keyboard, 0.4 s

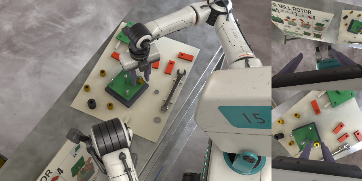R -16 1154 686, 0 100 -1, 93 1 37, 40. L -64 874 246, 0 100 0, 23 0 97, 128. Base. Camera 1221, -2 87 49, 100 3 0

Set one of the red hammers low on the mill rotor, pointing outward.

R> d9 r52 w19 e5
